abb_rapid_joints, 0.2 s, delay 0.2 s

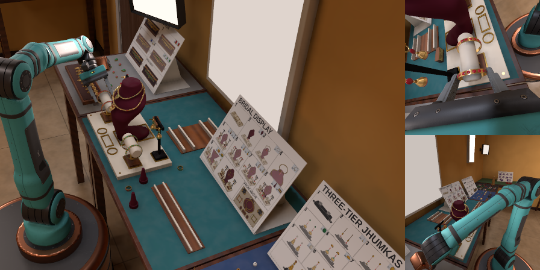R joints -74 -8 118 -33 97 -27, 290 353 101, 41 -54 -74, -91 -33 -26, 63. Camera 473 -1267 1125, 12 79 -60, 99 -11 6
MoveAbsJ [-73.8,-8.2,118.4,-33.1,96.8,-26.8], vmax, fine, tool0;
g_MoveTo 63.0;

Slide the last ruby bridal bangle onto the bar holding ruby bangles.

MoveAbsJ [-72.8,-9.0,120.0,-33.6,95.8,-27.2], vmax, fine, tool0;
g_MoveTo 53.5;
